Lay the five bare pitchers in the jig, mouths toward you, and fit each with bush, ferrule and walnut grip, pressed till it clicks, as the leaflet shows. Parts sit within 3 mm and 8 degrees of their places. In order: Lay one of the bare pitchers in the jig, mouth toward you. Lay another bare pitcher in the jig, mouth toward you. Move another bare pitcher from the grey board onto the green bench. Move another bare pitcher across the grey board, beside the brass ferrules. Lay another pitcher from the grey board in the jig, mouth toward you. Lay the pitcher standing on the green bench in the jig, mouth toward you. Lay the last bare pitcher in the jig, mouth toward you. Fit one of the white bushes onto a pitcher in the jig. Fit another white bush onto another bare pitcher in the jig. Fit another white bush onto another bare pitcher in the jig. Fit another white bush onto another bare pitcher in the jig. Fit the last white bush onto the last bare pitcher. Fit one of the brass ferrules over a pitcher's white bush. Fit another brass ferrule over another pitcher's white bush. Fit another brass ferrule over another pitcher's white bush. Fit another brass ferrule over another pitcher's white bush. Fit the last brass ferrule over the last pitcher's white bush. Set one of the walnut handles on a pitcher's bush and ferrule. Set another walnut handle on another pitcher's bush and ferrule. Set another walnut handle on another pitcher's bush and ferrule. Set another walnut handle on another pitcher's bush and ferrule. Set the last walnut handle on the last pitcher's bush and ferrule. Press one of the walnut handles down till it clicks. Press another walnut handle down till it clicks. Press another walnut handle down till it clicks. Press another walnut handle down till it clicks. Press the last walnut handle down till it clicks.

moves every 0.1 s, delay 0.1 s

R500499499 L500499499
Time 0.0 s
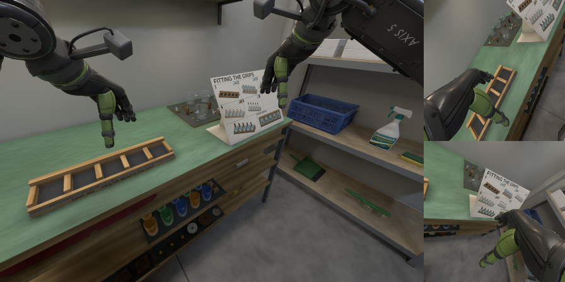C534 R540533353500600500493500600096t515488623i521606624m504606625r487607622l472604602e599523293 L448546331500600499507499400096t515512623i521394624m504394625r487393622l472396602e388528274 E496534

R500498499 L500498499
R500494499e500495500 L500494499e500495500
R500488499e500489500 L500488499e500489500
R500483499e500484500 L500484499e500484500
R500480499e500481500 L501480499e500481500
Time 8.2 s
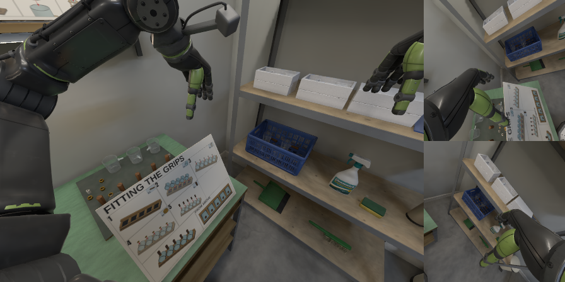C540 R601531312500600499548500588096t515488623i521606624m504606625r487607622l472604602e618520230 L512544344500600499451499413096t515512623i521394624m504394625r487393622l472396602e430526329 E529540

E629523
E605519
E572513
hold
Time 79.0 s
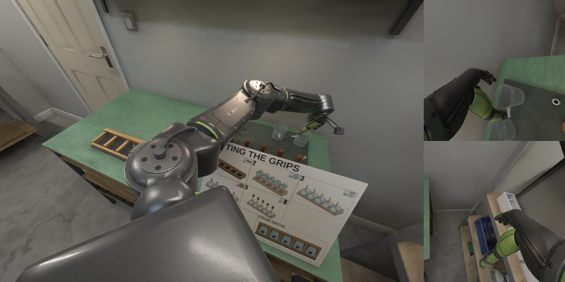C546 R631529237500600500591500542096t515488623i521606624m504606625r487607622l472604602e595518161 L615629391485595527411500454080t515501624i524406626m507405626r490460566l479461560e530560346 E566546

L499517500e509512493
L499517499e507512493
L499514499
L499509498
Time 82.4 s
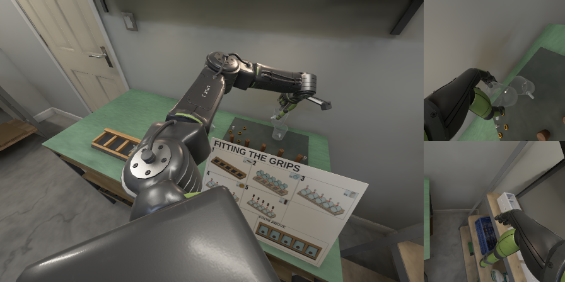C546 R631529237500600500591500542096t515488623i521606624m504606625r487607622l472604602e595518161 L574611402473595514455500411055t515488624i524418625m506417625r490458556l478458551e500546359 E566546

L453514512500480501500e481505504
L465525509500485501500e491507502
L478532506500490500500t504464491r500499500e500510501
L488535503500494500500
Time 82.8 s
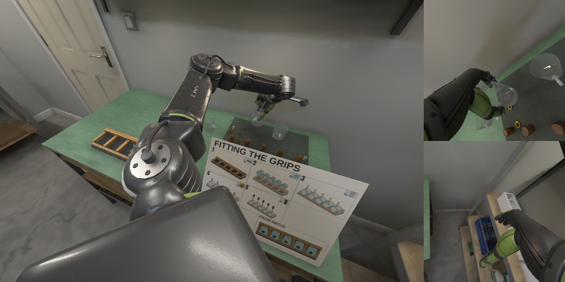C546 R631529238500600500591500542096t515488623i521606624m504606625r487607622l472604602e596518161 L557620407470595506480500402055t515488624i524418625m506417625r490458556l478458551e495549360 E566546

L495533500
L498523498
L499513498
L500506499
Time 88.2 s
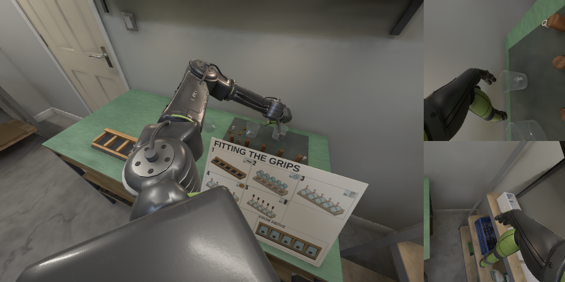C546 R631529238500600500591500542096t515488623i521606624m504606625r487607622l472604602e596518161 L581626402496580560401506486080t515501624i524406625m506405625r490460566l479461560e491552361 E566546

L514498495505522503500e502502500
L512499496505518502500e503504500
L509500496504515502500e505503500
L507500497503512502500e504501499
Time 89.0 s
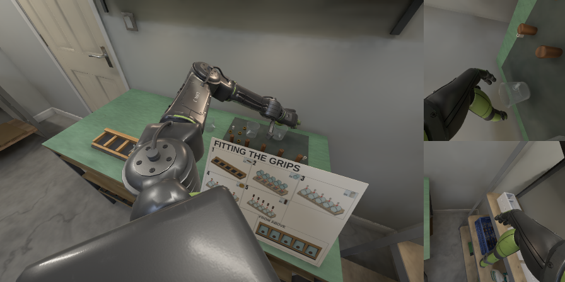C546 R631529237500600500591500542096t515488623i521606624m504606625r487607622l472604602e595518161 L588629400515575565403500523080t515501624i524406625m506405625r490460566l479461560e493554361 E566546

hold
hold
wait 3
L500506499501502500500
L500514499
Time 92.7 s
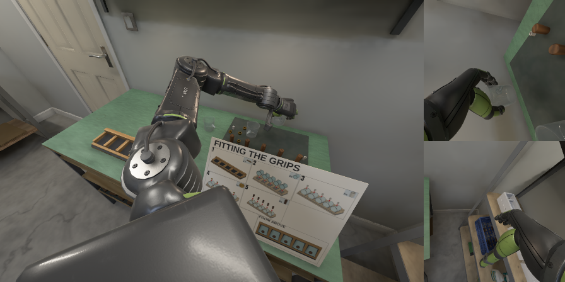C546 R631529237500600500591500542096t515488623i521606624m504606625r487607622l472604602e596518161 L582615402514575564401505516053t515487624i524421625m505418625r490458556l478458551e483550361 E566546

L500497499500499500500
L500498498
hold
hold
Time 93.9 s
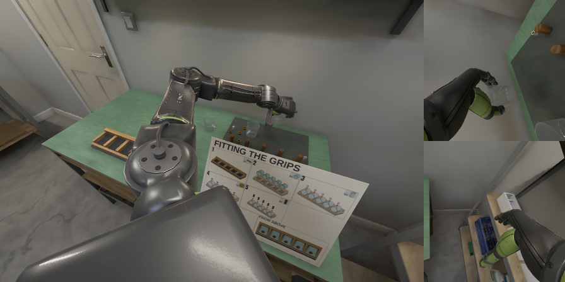C546 R631529237500600500591500542096t515488623i521606624m504606625r487607622l472604602e596518161 L581614402513575564401505514053t515487624i524421625m505418625r490457556l478458551e480559361 E566546

Le500514499
Le501513499
Le499514498
Le500514498
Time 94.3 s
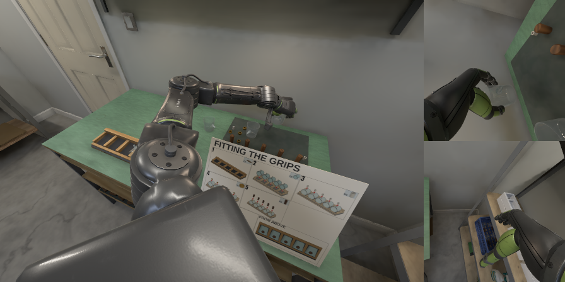C546 R631529237500600500591500542096t515488623i521606624m504606625r487607622l472604602e596518161 L582614402513575565401505515053t515487624i524421625m505418625r490457556l478458551e479565361 E566546

L499499499500500500500e500513498
Le502514498
Le501516497
Le501517496
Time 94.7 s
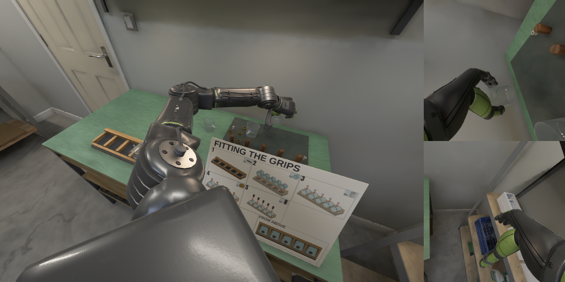C546 R631529237500600500591500542096t515488623i521606624m504606625r487607622l472604602e596518161 L582614402513575565401505515053t515487624i524421625m505418625r490457556l478458551e478571359 E566546

L499499498500500500500e502518496
Le503519495
Le504520494
Le505519494
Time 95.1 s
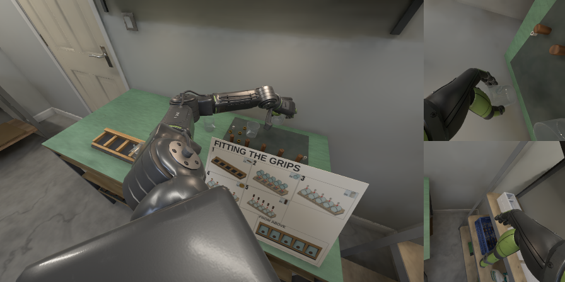C546 R631529238500600499591500542096t515488623i521606624m504606625r487607622l472604602e596518161 L582614402514575564401505515053t515487624i524421625m505418625r490457556l478458551e479579357 E566546

Le505518494
hold
hold
hold
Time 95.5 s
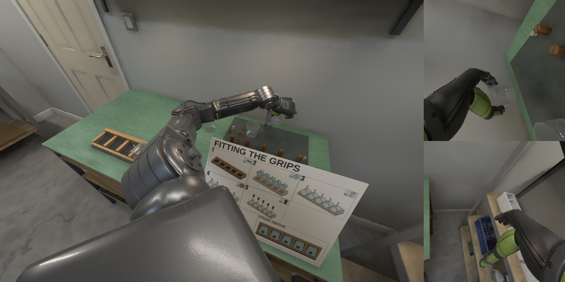C546 R631529237500600500591500542096t515488623i521606624m504606625r487607622l472604602e596518161 L582614402514575564401505515053t515487624i524421625m505418625r490457556l478458551e479583356 E566546

L475498505497490495500
L451499511495480491500
L444499512495477490500
L447499510495478490500t500465492m501519496
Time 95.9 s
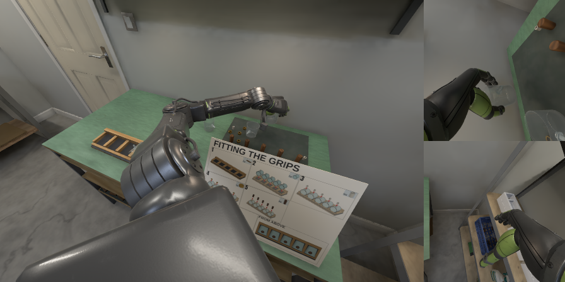C546 R631529238500600500591501542096t515488623i521606624m504606625r487607622l472604602e595518161 L568615405508577563401514495053t515487624i524421625m505418625r490457556l478458551e464578355 E566546

L460498507496482492500
L474498504497488494500e483476500
L480499503498491496500t503465491
L483499501498493497500e490478500
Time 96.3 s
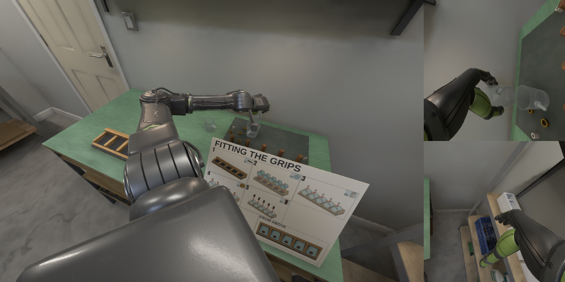C546 R631529237500600500591500542096t515488623i521606624m504606625r487607622l472604602e596518161 L553614408503580560407524472053t512487625i524422625m507418625r490457556l478458551e455566355 E566546

L483499500498493496500e489502495
L480498501498492496500e485524489
L469499503498488495500t505465491e479539481
L455499504497482491500e474546472
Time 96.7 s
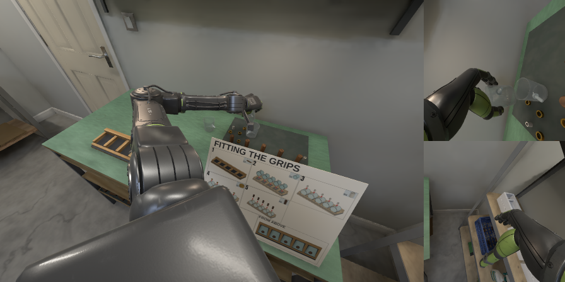C546 R631529238500600500591500542096t515488623i521606624m504606625r487607622l472604602e596519161 L545615409501582557413529460053t512487624i524422625m507418625r490457556l478458551e448575350 E566546

L445500503497478488500e472546464
L441499502498477487500
L441499500499477487500
L442500498499477486500t505465491
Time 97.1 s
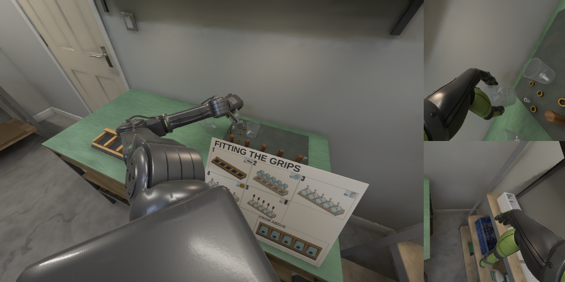C546 R631529238500600500591500542096t515488623i521606624m504606625r487607622l472604602e596519161 L521615411498584554437541434053t514487624i524422625m507418625r490457556l478458551e437594332 E566546

L442500496500477485500
L443500493500478485500e490527455
L443501490500478485500e492523456
L443500489500478484500
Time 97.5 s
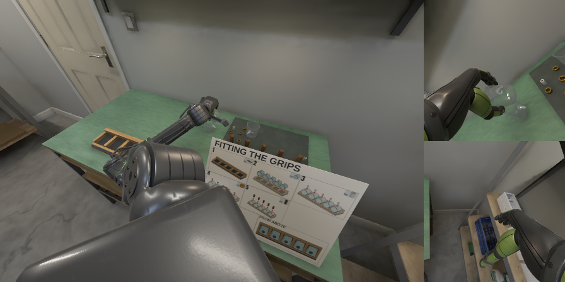C546 R631529238500600500591500542096t515488623i521606624m504606625r487607622l472604602e596519161 L495616409500585552473550418053t516488624i524422625m507418625r490457556l478458551e431606312 E566546

L443500487500479483500
L443500485500480483500
L443501483501480483500e503513458
L444501482501480482500e504510461
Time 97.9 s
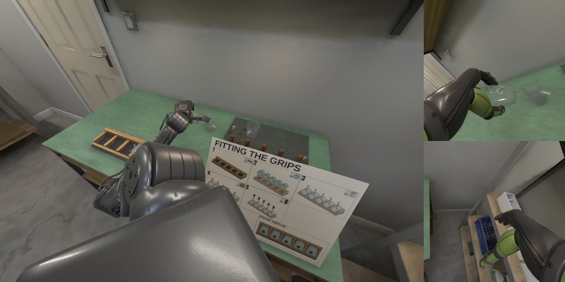C546 R631529238500600500591500542096t515488623i521606624m504606625r487607622l472604602e596518161 L469616403505585553513552416053t516488624i524422625m507418625r490457556l478458551e432614293 E566546

L444501481501481481500e505507465
L444501481500482481500
L443501480500483481500
L444501478500483480500
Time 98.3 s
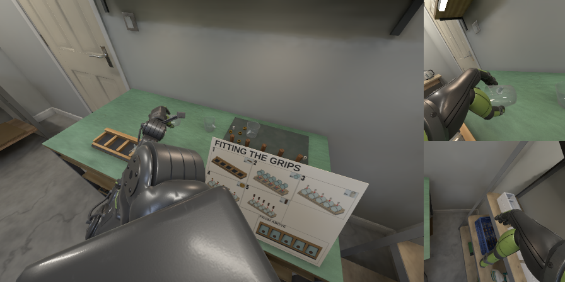C546 R631529238500600500591500542096t515488623i521606624m504606625r487607622l472604602e596518162 L444616395514581556550543425053t516488624i524422625m507418625r490457556l478458551e433615278 E566546

L444501477499484479500
L444501477498485479500e492489479
L445501476499485479500e491488481
L446501476499485479500
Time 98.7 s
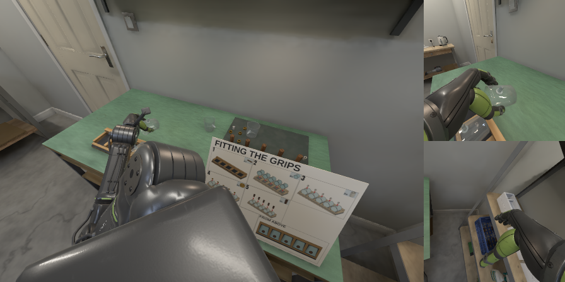C546 R631529238500600500591500542096t515488623i521606624m504606625r487607622l472604602e597519162 L420617386525576560577521440053t516488624i524422625m507418625r490457556l478458551e431612268 E566546

L451503478499487481500
L458505480499489483500
L468512485499491487500
L481521491499495492500
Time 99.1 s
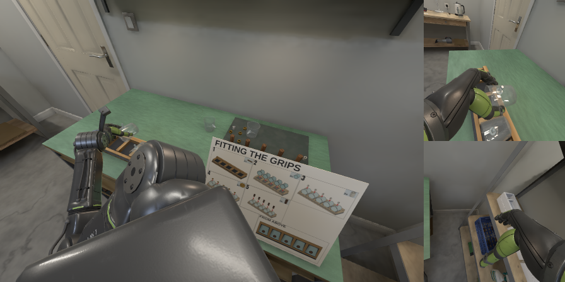C546 R631529238500600500591500542096t515488623i521606624m504606625r487607622l472604602e597518162 L400619377534568565590496456053t516487624i524422625m507418625r490457556l478458551e429609264 E566546

L491524495499497496500
L498518498
L501510500
L501504500
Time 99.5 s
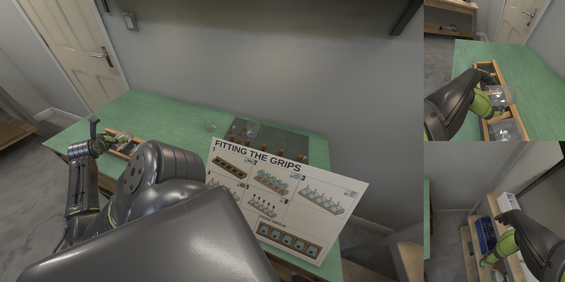C546 R631529238500600500591500542096t515488623i521606624m504606625r487607622l472604602e597518162 L396628375536567565591491460053t516487624i524422625m507418625r490457556l478458551e431611264 E566546

L500501500
hold
L501499500
hold
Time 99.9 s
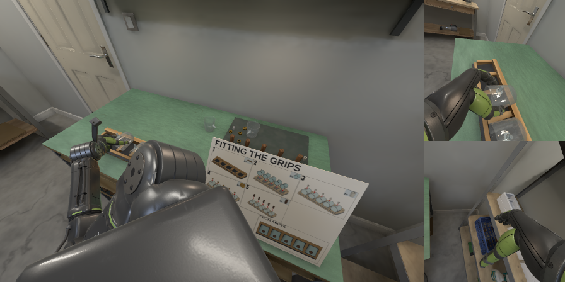C546 R631529238500600500591500542096t515488623i521606624m504606625r487607622l472604602e597518162 L396629375535567565591491460053t516487624i524422625m507418625r490457556l478458551e431611264 E566546

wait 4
L502499500
hold
hold
L501499500
hold
L501500500501500500500
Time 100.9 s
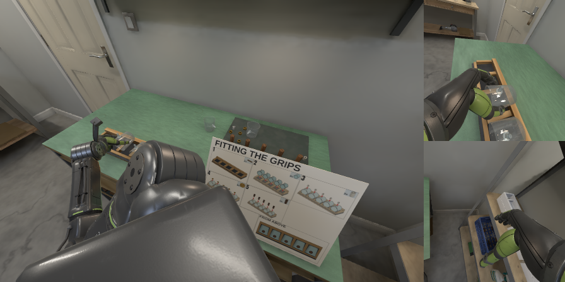C546 R631529238500600500591500542096t515488623i521606624m504606625r487607622l472604602e597518162 L396629375535567565591491460053t516487624i524422625m507418625r490457556l478458551e432611264 E566546

L501506499503500499500
L501513498503499498500
L501514499502499499500
L501512500501499500500
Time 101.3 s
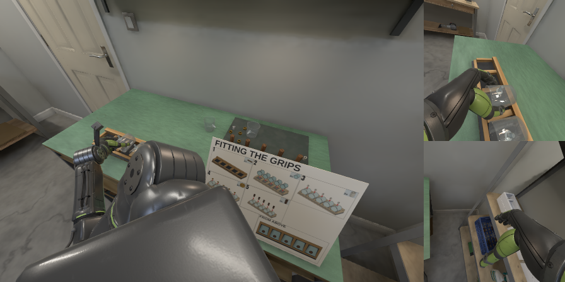C546 R631529238500600500591500542096t515488623i521606624m504606625r487607622l472604602e597518162 L396634375536564568591491460053t516487624i524422625m507418625r490457556l478458551e434613264 E566546

L501507500
hold
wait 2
L501500500
L501502500
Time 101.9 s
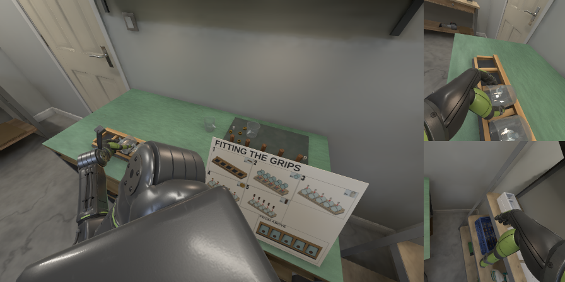C546 R631529238500600500591500542096t515488623i521606624m504606625r487607622l472604602e597518162 L396636375535564568592491461053t516487624i524422625m507418625r490457556l478458551e435614264 E566546

L501503500
L500504500
L500504500
L501503500e504504502
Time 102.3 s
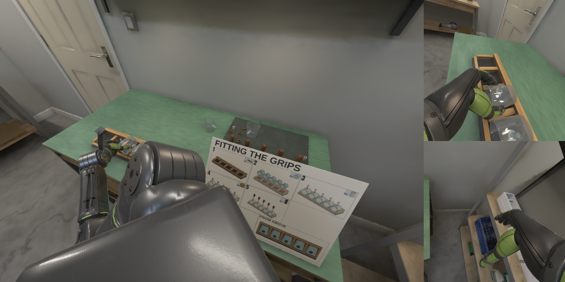C546 R631529238500600500591500542096t515488623i521606624m504606625r487607622l472604602e597518162 L396638375535564568592491461053t516487624i524422625m507418625r490457556l478458551e436615264 E566546

L501501499e506506503
L501500499e506506503
Le505504503
hold
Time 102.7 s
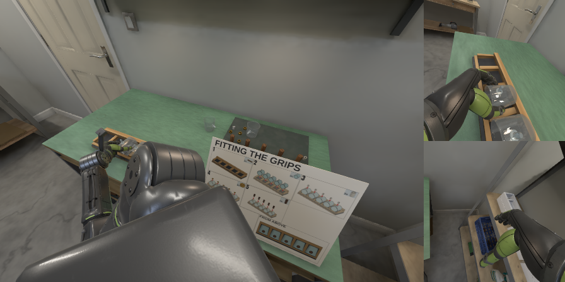C546 R631529238500600500591500542096t515488623i521606624m504606625r487607622l472604602e597518162 L396638375535564568592491461053t516487624i524422625m507418625r490457556l478458551e438617265 E566546

L500499500
hold
hold
L499499501
L499498501
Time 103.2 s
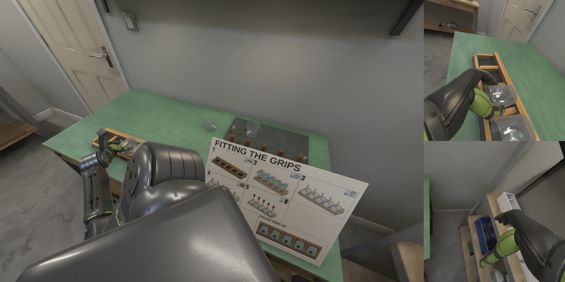C546 R631529238500600500591500542096t515488623i521606624m504606625r487607622l472604602e597518162 L396639375535564568592491461053t516488624i524422625m507418625r490457556l478458551e438617266 E566546

hold
L500499500t503473495i498513498m499514497
Lt501491499i499505499m500505499
Lt500501500i500499500m500499500
